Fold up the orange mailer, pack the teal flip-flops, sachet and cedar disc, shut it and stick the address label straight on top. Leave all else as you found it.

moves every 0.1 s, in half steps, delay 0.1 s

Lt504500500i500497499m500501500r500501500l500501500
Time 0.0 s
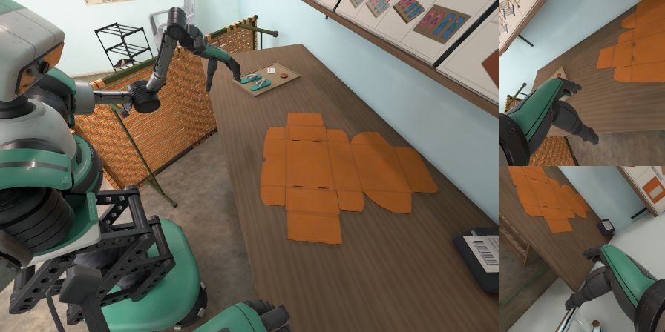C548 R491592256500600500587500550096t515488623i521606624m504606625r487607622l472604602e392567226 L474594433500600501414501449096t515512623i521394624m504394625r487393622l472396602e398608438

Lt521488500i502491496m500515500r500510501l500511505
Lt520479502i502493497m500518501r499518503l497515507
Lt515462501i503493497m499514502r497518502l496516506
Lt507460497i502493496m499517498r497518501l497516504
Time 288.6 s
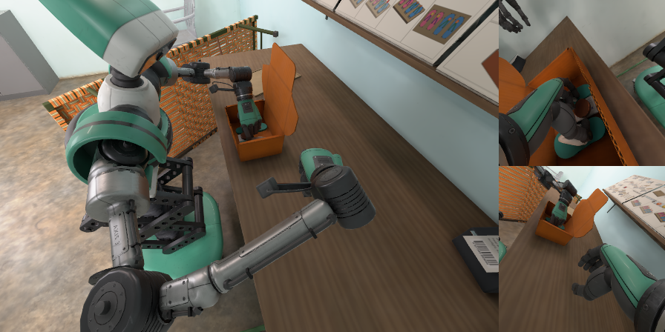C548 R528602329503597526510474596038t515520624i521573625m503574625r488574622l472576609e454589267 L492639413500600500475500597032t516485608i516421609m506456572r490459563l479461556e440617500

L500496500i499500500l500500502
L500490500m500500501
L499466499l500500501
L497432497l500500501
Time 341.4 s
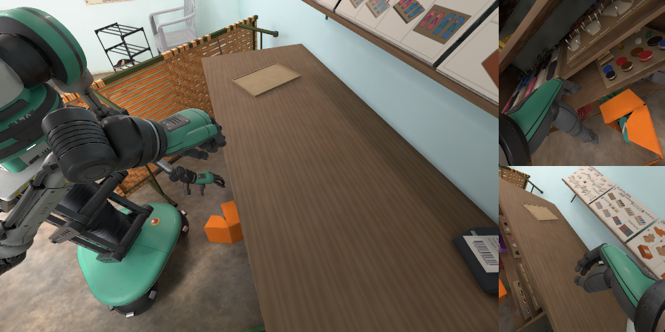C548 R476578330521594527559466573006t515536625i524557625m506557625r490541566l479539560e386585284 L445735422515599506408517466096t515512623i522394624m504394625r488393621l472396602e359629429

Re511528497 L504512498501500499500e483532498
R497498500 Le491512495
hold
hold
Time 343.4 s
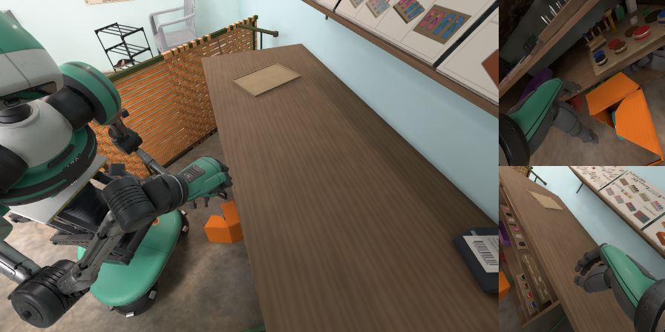C548 R476606330520594527560466573006t515536625i524557625m506557625r490541566l479539560e394623280 L444764422515599507407516466096t515512623i522394624m504394625r488393621l472396602e359660437

hold
R496494502 L501496499
hold
hold
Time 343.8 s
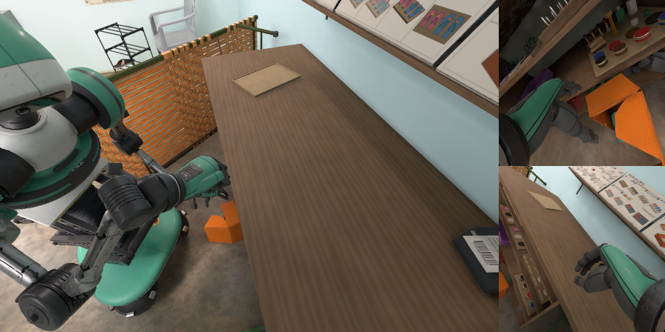C548 R475605330522594527559465573006t515536625i524557625m506557625r490541566l479539560e396625279 L445763422517598506408518466096t515512623i522394624m504394625r488393621l472396602e358663438

hold
hold
hold
hold
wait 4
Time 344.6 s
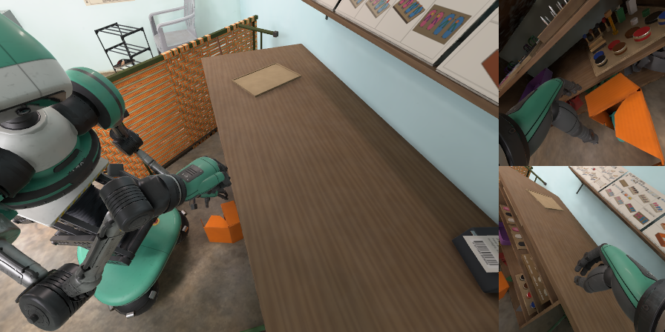C548 R476606330522594527559466573006t515536625i524557625m506557625r490541566l479539560e396626279 L445764422516598506408518466096t515512623i522394624m504394625r488393621l472396602e358663438

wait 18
L519502506
L537506509
L544510510
L541516508
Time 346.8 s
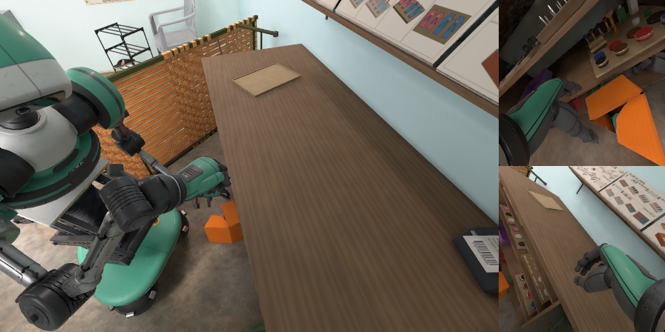C548 R476606330522594527559466573006t515536625i524557625m506557625r490541566l479539560e396626279 L449764423516598507408518466096t515512623i522394624m504394625r488393621l472396602e361664437

L539520505
L534524504
L527526503
L519526503499498501500
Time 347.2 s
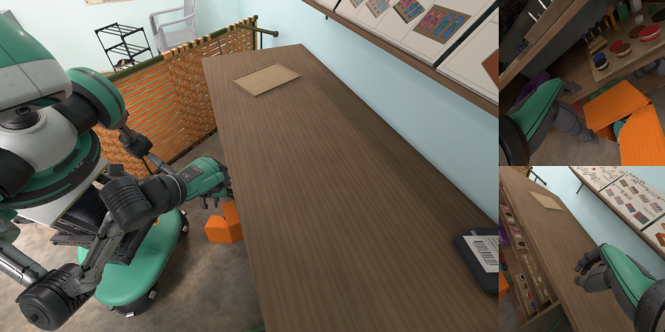C548 R476606330522594527559466573006t515536625i524557625m506557625r490541566l479539560e396626279 L458769424516598507408518466096t515512623i522394624m504394625r488393621l472396602e371665433

L509516502
L501504499500500500500
hold
hold
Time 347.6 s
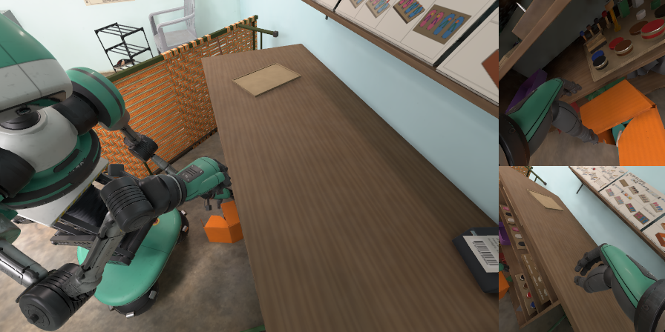C548 R476606330522594527559466573006t515536625i524557625m506557625r490541566l479539560e396626279 L460772424516599506408517465096t515512623i522394624m504394625r488393621l472396602e377665430

hold
hold
L499500501
hold
hold
L500500500
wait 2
R500502500 L500498500
R501510499e503508497 L501496501e491508510
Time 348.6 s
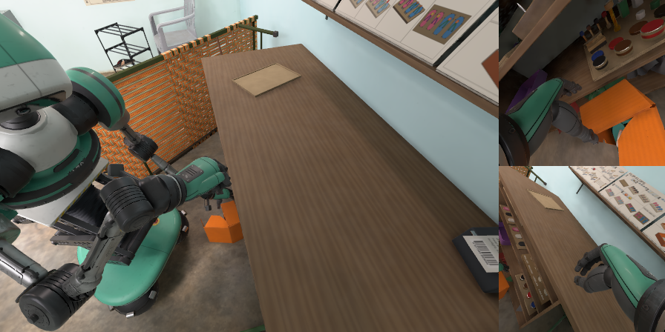C548 R476606330522594527559466573006t515536625i524557625m506557625r490541566l479539560e396626279 L460772424516599506408517465096t515512623i522394624m504394625r488393621l472396602e377665430

R501520499500500503500e507520495 Le481520518
R503530500e511532494 Le471530523
R503532500e512540492 L503498500e470534527
R500534500e514546491 Le472536528
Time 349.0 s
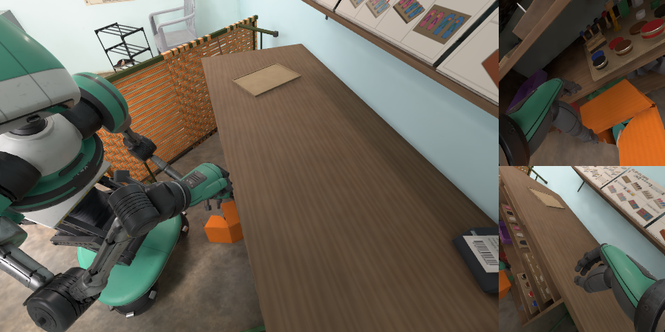C548 R476611330520594527560466573006t515536625i524557625m506557625r490541566l479539560e397630278 L460772425516599506408517465096t515512623i522394624m504394625r488393621l472396602e373669433

R499532499e515546489 L503498500e475536528
R497530500e515542489 Le479534527
R499522501e515536492 L501500501e484528521
R496514502e511524494 L501500501e489520515
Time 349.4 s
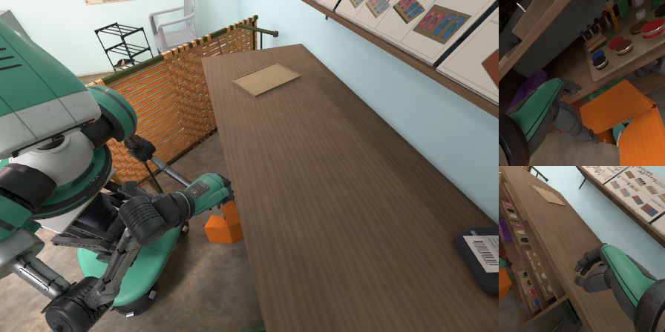C548 R476619330520594527560466573006t515536625i524557625m506557625r490541566l479539560e400640276 L460772424515599506408517465096t515512623i522394624m504394625r488393621l472396602e368677439

R496504502500500497500e505512494 L499502501e495512509
R496498502 L500500500e499504504
hold
hold
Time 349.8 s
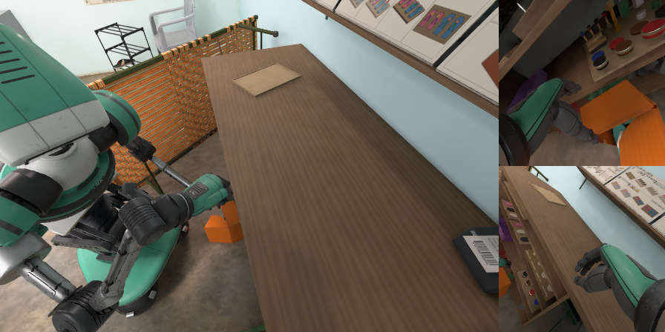C548 R476619330522594527559466573006t515536625i524557625m506557625r490541566l479539560e402643275 L461772424516599506408517465096t515512623i522394624m504394625r488393621l472396602e366680442

R501500499
hold
R500500500
hold
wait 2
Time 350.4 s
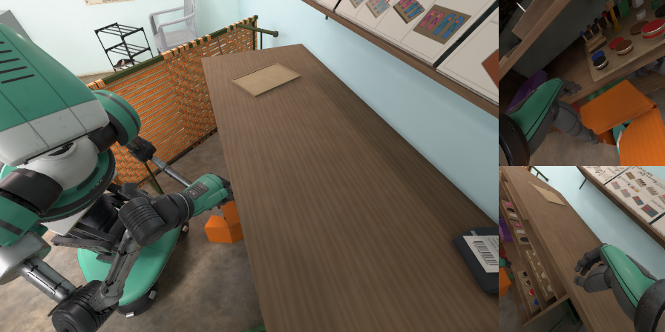C548 R476619330522594527559466573006t515536625i524557625m506557625r490541566l479539560e402643275 L460773424516599506408517465096t515512623i522394624m504394625r488393621l472396602e366680442

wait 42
L499516499
L498534496500500497500
L500538497
L499536499500500500500
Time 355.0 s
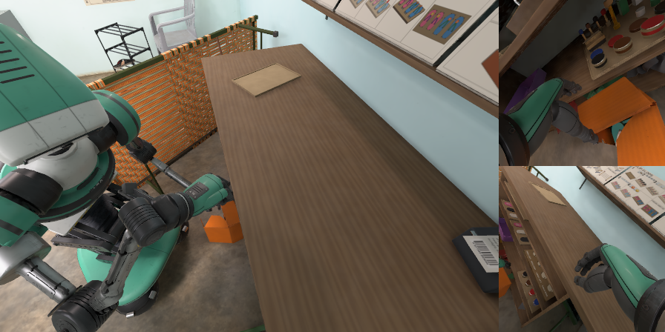C548 R476619330522594527559466573006t515536625i524557625m506557625r490541566l479539560e402643275 L460776424516598506408518465096t515512623i522394624m504394625r488393621l472396602e368681439

L501532499
L500530500
L503528500
L504526501
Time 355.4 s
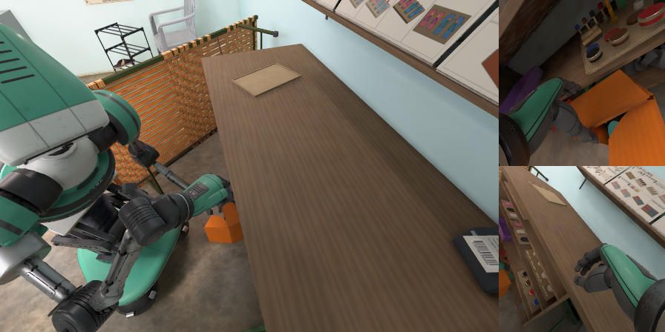C548 R476619330522594527559466573006t515536625i524557625m506557625r490541566l479539560e402643275 L461784424516598506408518465096t515512623i522394624m504394625r488393621l472396602e372682435

L504520501
L503514503
L501508501
hold
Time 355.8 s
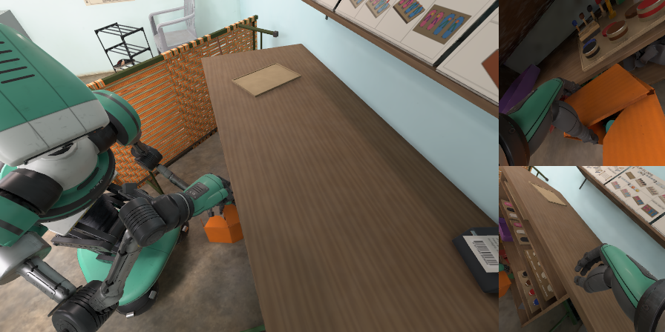C548 R476619330522594527559466573006t515536625i524557625m506557625r490541566l479539560e402643275 L461789425517598506408518465096t515512623i522394624m504394625r488393621l472396602e376683432

hold
hold
hold
hold
Lt501500500
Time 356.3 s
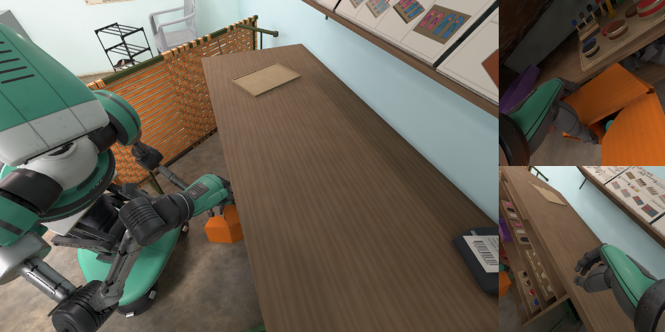C548 R476619330522594527559466573006t515536625i524557625m506557625r490541566l479539560e402643275 L462789425517598506408518465096t515512623i522394624m504394625r488393621l472396602e376683431

hold
Lt500495502i499504501m500505500r500505500l500503502
Li499505501r500506500
Lm500505500r500506500l500503502
Li500498499m500505500r500506500l501504502
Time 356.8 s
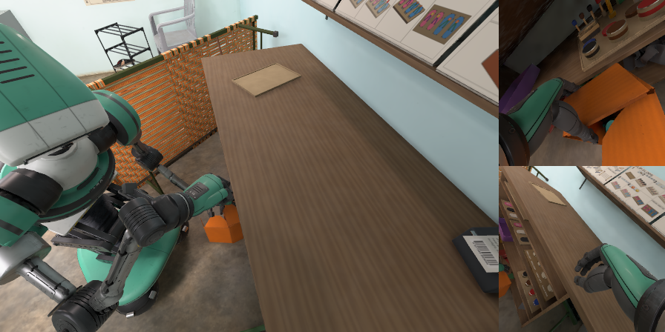C548 R476619330522594527559466573006t515536625i524557625m506557625r490541566l479539560e402643275 L462789425517598506408518465096t515512623i521398625m504398625r488399621l472398604e376683432

Lm500505500r500506500
Lm500505500r500506500l500503502
Lm500505500r500506500l500503501
Lm500505500r500506500l500504502
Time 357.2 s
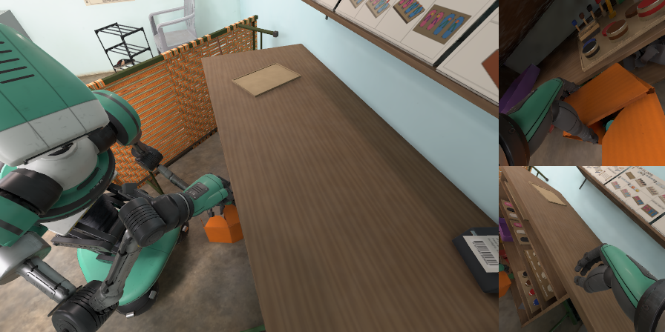C548 R476619330522594527559466573006t515536625i524557625m506557625r490541566l479539560e402643275 L462789425517598506408518465096t515512623i521397625m504404625r488406621l472403606e376683432

Lm500505500r500506500l500505502
Lm500505500r500501500l500506502
Lm500505500l500504501
Lt500491502i500501500m500501500r500499500l500497499
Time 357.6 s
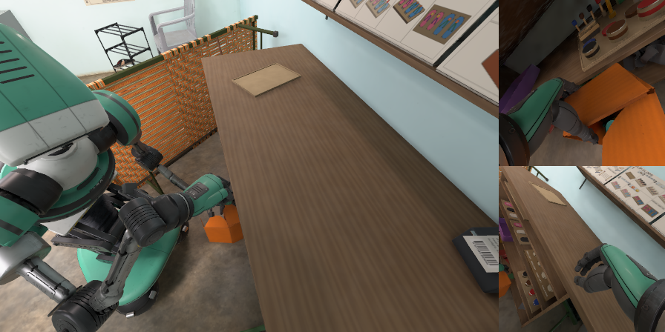C548 R476619330522594527559466573006t515536625i524557625m506557625r490541566l479539560e402643275 L462789425517598506408518465094t515512623i521397625m504409625r488409621l473411609e376683432

Lt500481504i500506502m500503500
Lt500472504i500511503m500506500r500501501
Lt500472503i500513503m500508499r500504501
Li500514503m500510499r500507500
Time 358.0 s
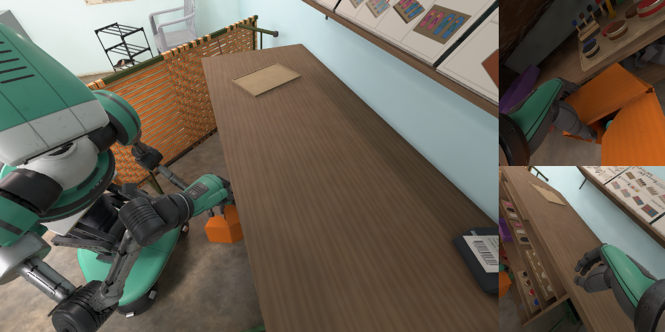C548 R476619330522594527559466573006t515536625i524557625m506557625r490541566l479539560e402643275 L462789425517598506408518465086t515504625i521398626m504408625r488407622l472406608e376683432

Lr500506500
Lt500479502r500506500
hold
hold
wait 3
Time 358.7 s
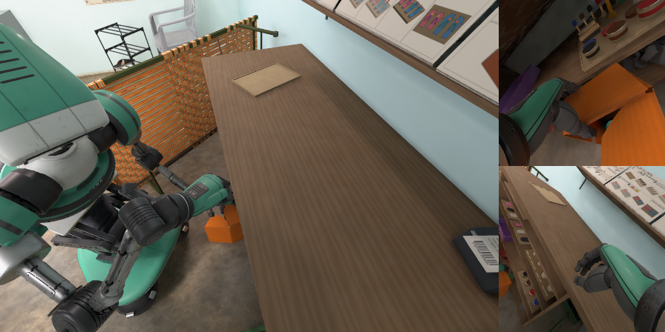C548 R476619330522594527559466573006t515536625i524557625m506557625r490541566l479539560e402643275 L462789425517598506408518465084t515502625i521399626m504408625r487408622l472406608e376683432

hold
hold
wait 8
Lt499480502m500511499r501507500
hold
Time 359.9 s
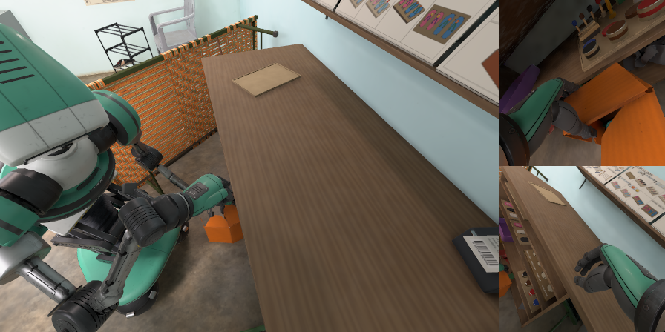C548 R476619330522594527559466573006t515536625i524557625m506557625r490541566l479539560e402643275 L462789425517598506408518465084t515502625i521399626m504408625r487408622l472406608e376683432

hold
L500498500499500504500
L501496501498500509500
L501496501496500510500
L503498500495500512500
